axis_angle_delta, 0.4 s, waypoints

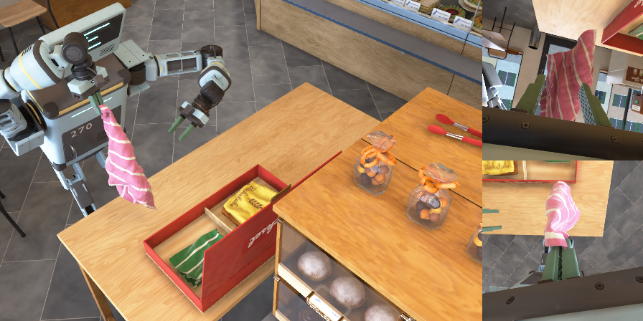R 432 -82 553, 11 5 -99, 24 -97 -2, 2. L 424 181 290, 1 -88 -47, 100 1 0, 50. Base. Camera 1583 -533 1433, -54 48 -69, 68 73 -2

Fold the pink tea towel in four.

right position: 0.0 0.2 -0.1; rotation: -0.02 0.04 -1.00 12.7; gripper: 0.0
left position: 0.0 0.0 0.0
base: 0.1 0.0 0.0
